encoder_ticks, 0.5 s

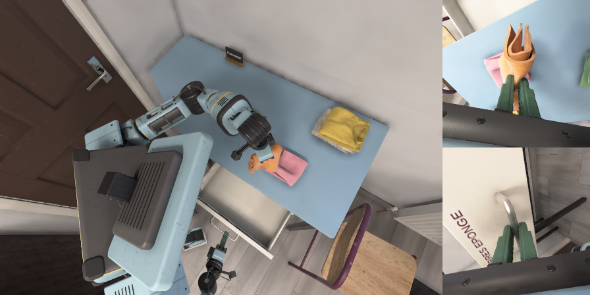R joints 52 79 -87 140 -59 -25 15, 302 -181 713, 59 67 -45, -39 -25 -89, 11. L joints 130 11 -69 82 84 -106 67, 558 13 1025, 20 -6 -98, 6 100 -5, 9. Torso joints 323. Base. Camera 385 -210 1746, 5 39 -92, 93 -36 -10
2644,2951,1053,3638,1376,1758,2213,11,3524,2173,1261,2984,3001,845,2807,9,323,0,0,2048

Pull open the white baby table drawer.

2614,2976,1050,3643,1308,1756,2265,0,3525,2173,1261,2984,3001,845,2806,7,323,0,0,2048
